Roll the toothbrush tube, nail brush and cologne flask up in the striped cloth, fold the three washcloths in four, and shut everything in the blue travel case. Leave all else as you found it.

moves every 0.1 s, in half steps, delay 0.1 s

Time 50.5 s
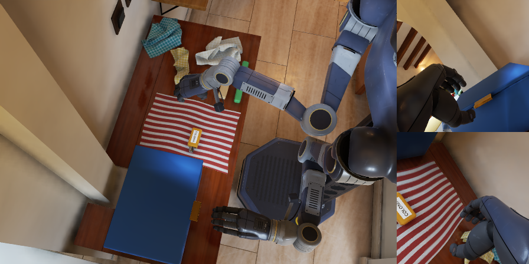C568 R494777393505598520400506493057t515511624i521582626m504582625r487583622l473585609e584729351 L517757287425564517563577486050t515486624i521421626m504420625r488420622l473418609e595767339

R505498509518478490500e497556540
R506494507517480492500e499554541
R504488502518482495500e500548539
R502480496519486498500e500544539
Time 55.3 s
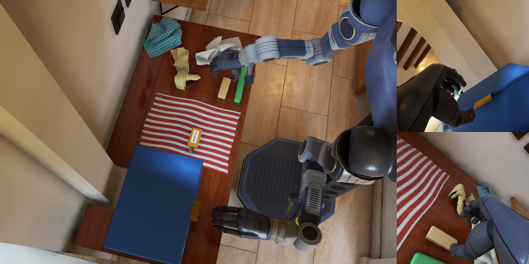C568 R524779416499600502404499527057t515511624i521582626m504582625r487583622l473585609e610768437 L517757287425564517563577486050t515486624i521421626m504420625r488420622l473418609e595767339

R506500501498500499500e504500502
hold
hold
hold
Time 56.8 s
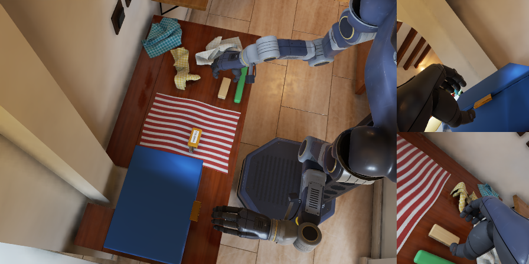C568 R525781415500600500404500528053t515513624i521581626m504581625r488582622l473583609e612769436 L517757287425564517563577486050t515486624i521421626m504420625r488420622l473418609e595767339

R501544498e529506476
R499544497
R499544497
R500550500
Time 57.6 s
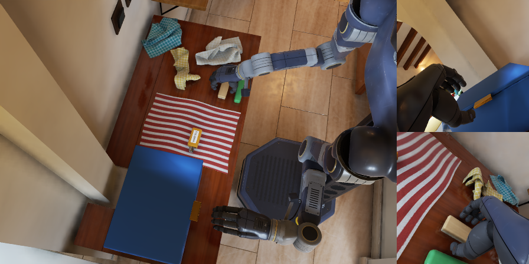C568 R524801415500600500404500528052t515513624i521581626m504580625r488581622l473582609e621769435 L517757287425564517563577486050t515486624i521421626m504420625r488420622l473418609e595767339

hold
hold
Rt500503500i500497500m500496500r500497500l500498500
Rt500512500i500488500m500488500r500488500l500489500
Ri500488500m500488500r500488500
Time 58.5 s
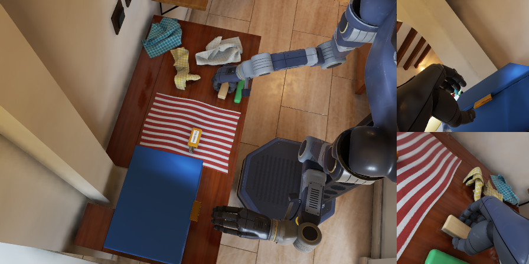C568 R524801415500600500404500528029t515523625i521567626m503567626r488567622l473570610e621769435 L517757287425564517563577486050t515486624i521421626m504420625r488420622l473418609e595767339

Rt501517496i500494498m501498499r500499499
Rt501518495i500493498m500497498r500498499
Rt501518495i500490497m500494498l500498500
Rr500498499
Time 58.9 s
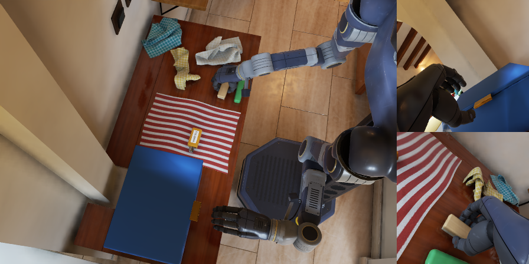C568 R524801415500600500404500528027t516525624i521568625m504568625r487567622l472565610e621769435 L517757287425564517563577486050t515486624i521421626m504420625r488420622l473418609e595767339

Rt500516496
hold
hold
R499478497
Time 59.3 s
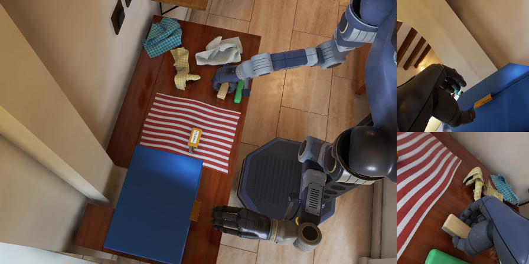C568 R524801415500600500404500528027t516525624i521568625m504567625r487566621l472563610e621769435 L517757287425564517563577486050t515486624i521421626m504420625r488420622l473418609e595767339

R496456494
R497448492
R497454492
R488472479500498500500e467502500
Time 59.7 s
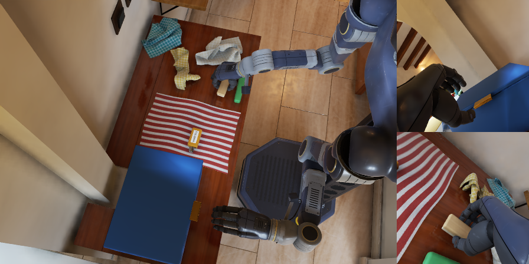C568 R524794414500600500404500528027t516525624i521568625m504567625r487566621l472563610e619771429 L517757287425564517563577486050t515486624i521421626m504420625r488420622l473418609e595767339

R476490465t499517496e450490539
R466498458e437486542
R460498449499498502500e430484530
R459498440
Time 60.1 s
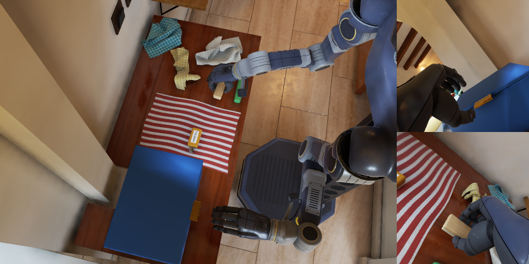C568 R519790408501600500404500527027t515525624i521567625m504567625r487566621l472563610e608769433 L517757287425564517563577486050t515486624i521421626m504420625r488420622l473418609e595767339

R458498437500498500500
R457498439500496500500
R457498439
R462506443499498502500
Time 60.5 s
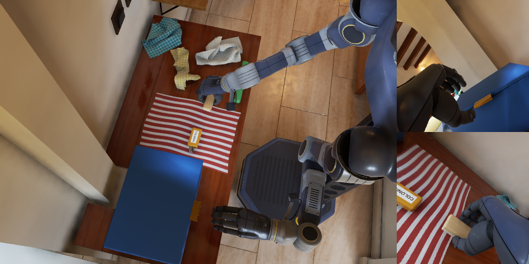C568 R509790394501600500403501525027t515525624i521567625m504567625r487566621l472563610e591765437 L517757287425564517563577486050t515486624i521421626m504420625r488420622l473418609e595767339

R471528454
R482542468
R493528486
hold
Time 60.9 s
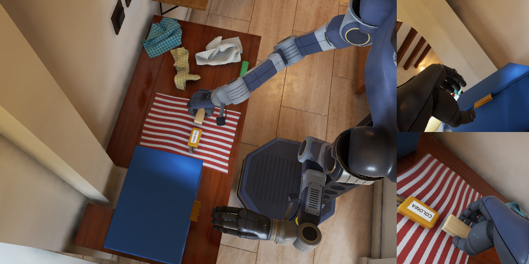C568 R502796384501600500403501524027t515525624i521567625m504567625r487566621l472563610e581762433 L517757287425564517563577486050t515486624i521421626m504420625r488420622l473418609e595767339

R502498501
hold
R502500501
R502504501
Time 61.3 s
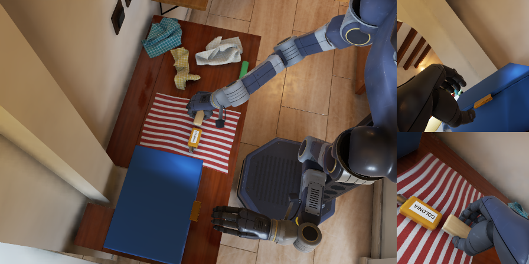C568 R501797384500600500403500524027t515525624i521567625m504567625r487566621l472563610e581762433 L517757287425564517563577486050t515486624i521421626m504420625r488420622l473418609e595767339

R503508499
R503510499e498498504
R503512499
R500510500
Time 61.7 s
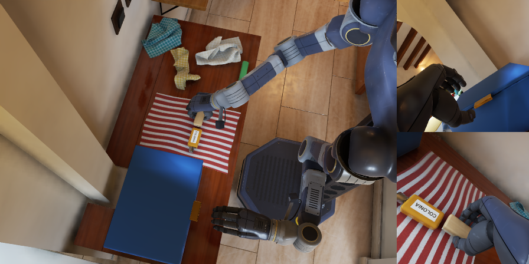C568 R501799383500600500403500524027t515525624i521567625m504567625r487566621l472563610e582762433 L517757287425564517563577486050t515486624i521421626m504420625r488420622l473418609e595767339

R501508498
R503504499t499517495i500490498r501499500
hold
hold
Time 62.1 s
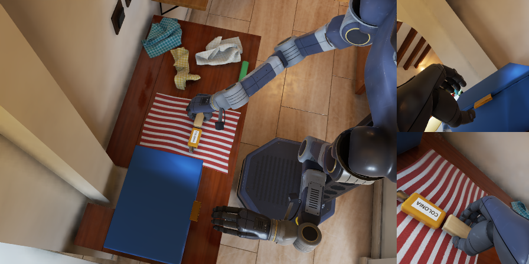C568 R501801383500600500403500524027t515525624i521567625m504567625r488567621l472563610e582762433 L517757287425564517563577486050t515486624i521421626m504420625r488420622l473418609e595767339

hold
Rt500509498i500495499m500497499r500499500
Rt501500500i500501500m500499500r499500500
Rt500499500i500502500m500502500r500501500l500502500
Rt500498500i500503500m500503500r500503500l500503500
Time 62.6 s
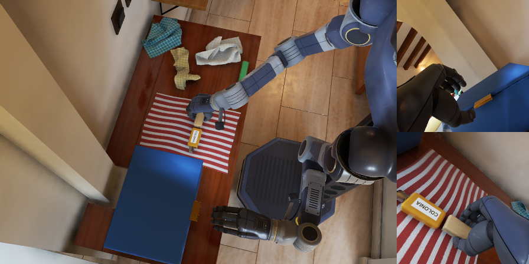C568 R501801383500600500403500524028t515524624i521567626m504567625r488567622l472563610e582762433 L517757287425564517563577486050t515486624i521421626m504420625r488420622l473418609e595767339

Rt500497500i500504500m500504500r500505500l500505500
Rt500493500i500507500m500508500r500509500l501510500
Rt500493500i500508500m500508500r500509500l500513500
Rl500512500
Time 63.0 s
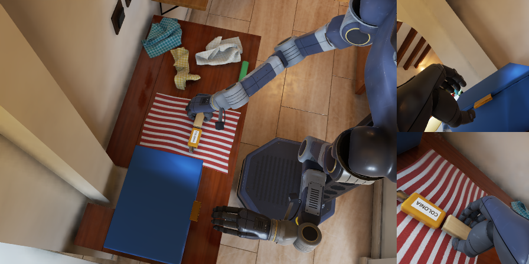C568 R501801383500600500403500524037t515520624i521573626m504572625r488573622l473569610e582762433 L517757287425564517563577486050t515486624i521421626m504420625r488420622l473418609e595767339

hold
hold
hold
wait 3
R502472501
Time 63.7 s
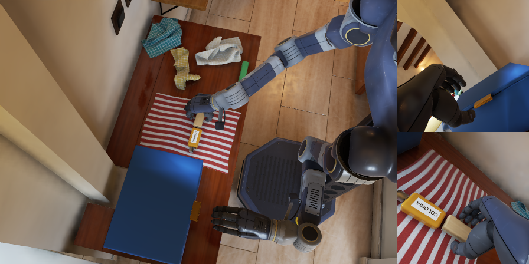C568 R501801383500600500403500524048t515515624i521578626m504578625r488579622l472581610e582762433 L517757287425564517563577486050t515486624i521421626m504420625r488420622l473418609e595767339

R504444502
R504434500
R504438500
R504462500
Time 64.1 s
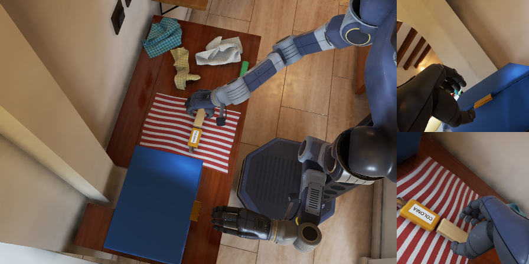C568 R502791384500600500403500524048t515515624i521578626m504578625r488579622l472581610e579761433 L517757287425564517563577486050t515486624i521421626m504420625r488420622l473418609e595767339

hold
hold
hold
R500498500
Re508510486
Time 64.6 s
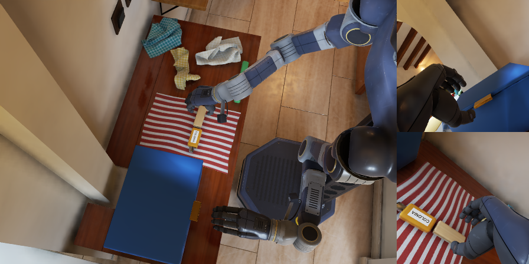C568 R502787384500600500403500524048t515515624i521578626m504578625r488579622l472581610e578760433 L517757287425564517563577486050t515486624i521421626m504420625r488420622l473418609e595767339

Re519520473
Re520520470
Re520518470
R518502515
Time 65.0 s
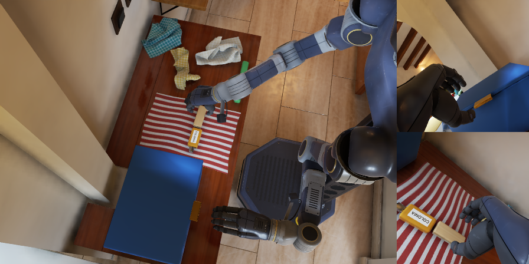C568 R502786383500600500403500524048t515515624i521578626m504578625r488579622l472581610e580763429 L517757287425564517563577486050t515486624i521421626m504420625r488420622l473418609e595767339

R541502536
R554502551
R557502552500498500500
R556502550
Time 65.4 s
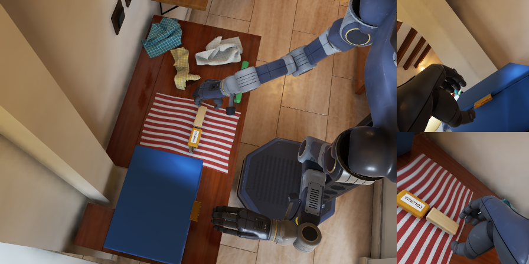C568 R510787392500600500403500524048t515515624i521578626m504578625r488579622l472581610e592768427 L517757287425564517563577486050t515486624i521421626m504420625r488420622l473418609e595767339

R556504550
R556504552
R556504552
R556502552
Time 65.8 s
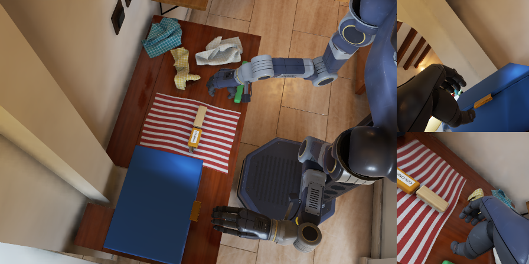C568 R522788403500600500403500524048t515515624i521578626m504578625r488579622l472581610e612772419 L517757287425564517563577486050t515486624i521421626m504420625r488420622l473418609e595767339

R556502550
R556504550
R556504550501498498500
R549518546
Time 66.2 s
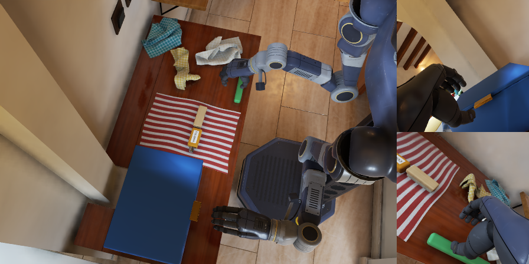C568 R535788414500600500403500524048t515515624i521578626m504578625r488579622l472581610e628771403 L517757287425564517563577486050t515486624i521421626m504420625r488420622l473418609e595767339

R539542540
R525556527
R511558509
R504542500
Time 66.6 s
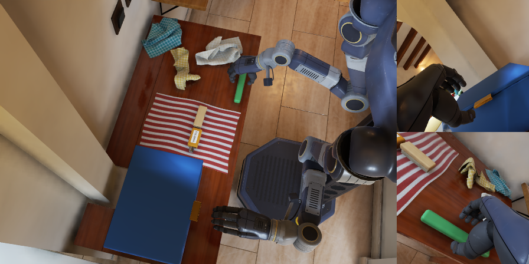C568 R542798422500600500403500523048t515515624i521578626m504578625r488579622l472581610e636766391 L517757287425564517563577486050t515486624i521421626m504420625r488420622l473418609e595767339

hold
hold
R500498500
hold
hold
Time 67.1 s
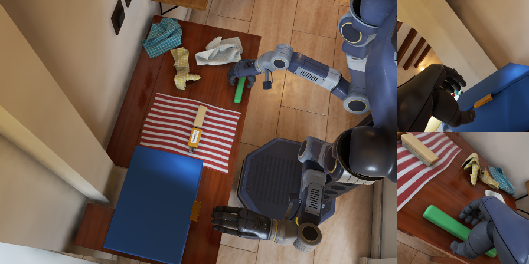C568 R542801422500600500403500523048t515515624i521578626m504578625r488579622l472581610e638765390 L517757287425564517563577486050t515486624i521421626m504420625r488420622l473418609e595767339

R500500500
hold
R500498500
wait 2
R502500501t500506500i500494500m500495500r500495500l500497500
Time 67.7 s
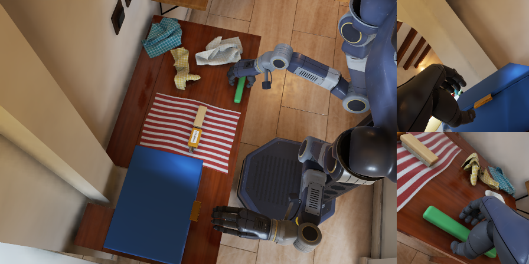C568 R541801422500600500403500523048t515515624i521578626m504578625r488579622l472581610e637766390 L517757287425564517563577486050t515486624i521421626m504420625r488420622l473418609e595767339

Rt500513500i500487500m500488500r500488500l500490500
Rt500513500i500487500m500488500r500488500
Rt500511500i500488500m500487500r500487500l500490499
Rt500503500m500494500r500494500l500490499
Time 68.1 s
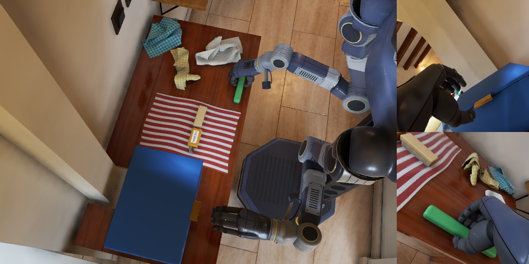C568 R541802422500600500403500523025t515527624i521566626m504567626r488568622l472571610e637766390 L517757287425564517563577486050t515486624i521421626m504420625r488420622l473418609e595767339

Rt500500499i500498499m500499499r500493500l500493500
Rt501507498i500497499m500500499r500499499l500494500
Rt501514496i499495498m500499499r500499499
Rt501517496i499493498m500497499r500498499
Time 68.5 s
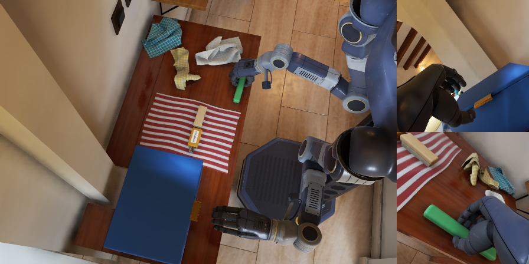C568 R541802422500600500403500523023t515526624i521564626m504564625r488563622l472562609e637766390 L517757287425564517563577486050t515486624i521421626m504420625r488420622l473418609e595767339

Rt501515496r500499500
Ri500491497m500496498l500499500
Rt500514496i500490497r500498499
hold
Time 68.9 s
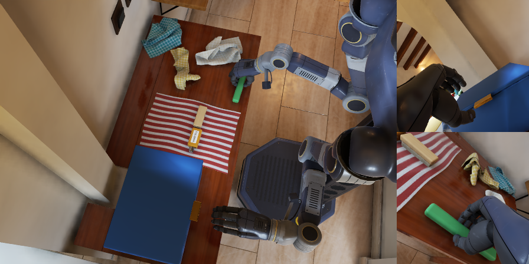C568 R541802422500600500403500523021t516528624i521565626m504564625r487563622l472561609e637766390 L517757287425564517563577486050t515486624i521421626m504420625r488420622l473418609e595767339

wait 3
R503498499
hold
hold
R503496499
R501476498
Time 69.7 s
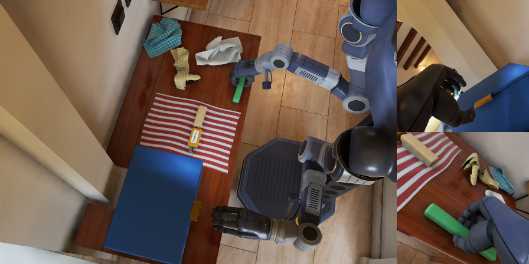C568 R541801422500600500403500523021t516528624i521564626m504564625r487563622l472560609e637766390 L517757287425564517563577486050t515486624i521421626m504420625r488420622l473418609e595767339

R498456495t499514496m501496499r500499500
R494446493
R492448488
R483468470
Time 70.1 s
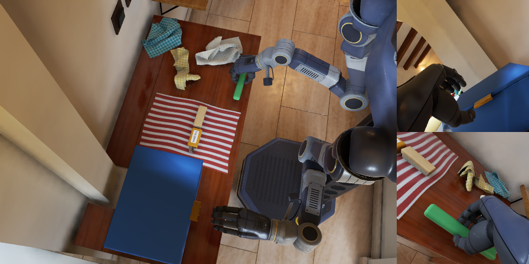C568 R540792420500600500403500523021t515528624i521564626m504564625r487564622l472560609e635767393 L517757287425564517563577486050t515486624i521421626m504420625r488420622l473418609e595767339

R470490449
R466498440
R464498440
R465500438
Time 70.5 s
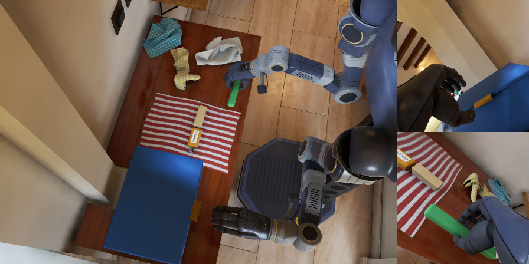C568 R534789409501600500403501523021t515528624i521564626m504564625r487564622l472560609e630770401 L517757287425564517563577486050t515486624i521421626m504420625r488420622l473418609e595767339

R466500439
R466498440499502502500
R466498440i500491498r501497499
R466498440e409492564
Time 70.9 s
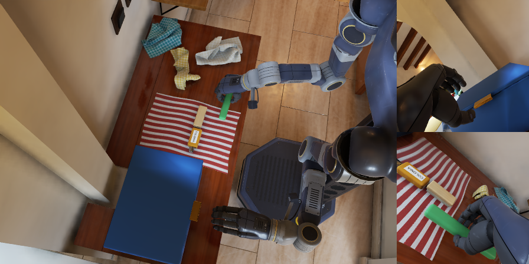C568 R526790396500600500403500524021t515528624i521564626m504564625r487564622l472560609e618773414 L517757287425564517563577486050t515486624i521421626m504420625r488420622l473418609e595767339

R464498440
R464498440
R466496439
R466496439
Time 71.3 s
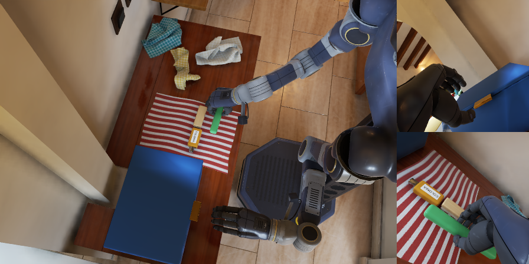C568 R517790382500600500403500524021t515528624i522564626m504564625r488564622l472560609e598770426 L517757287425564517563577486050t515486624i521421626m504420625r488420622l473418609e595767339

R466500440
R463518450
R462532463
R476522480
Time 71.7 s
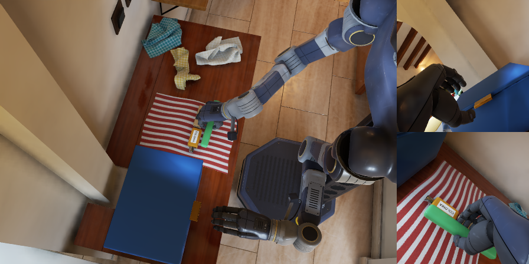C568 R509793370501600500403500524021t515528624i522564626m504564625r488564622l472560609e582765424 L517757287425564517563577486050t515486624i521421626m504420625r488420622l473418609e595767339

R494506495
hold
hold
hold
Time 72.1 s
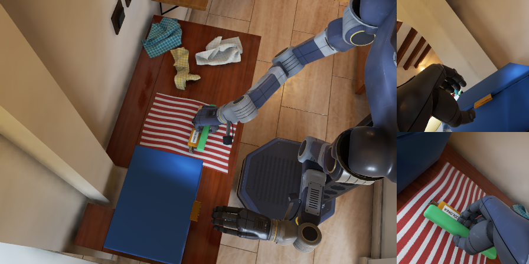C568 R507794368500600500403500524021t515528624i522564626m504564625r488564622l472560609e580763422 L517757287425564517563577486050t515486624i521421626m504420625r488420622l473418609e595767339

hold
R502502501
R502504501500496500500
R502504501500494500500
R502504501
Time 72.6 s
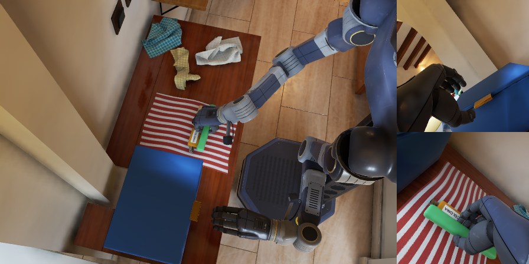C568 R507795369500600500403500522021t515528624i522564626m504564625r488564622l472560609e580764423 L517757287425564517563577486050t515486624i521421626m504420625r488420622l473418609e595767339

R502506501500498500500
R502506501
R502506501
R502506501
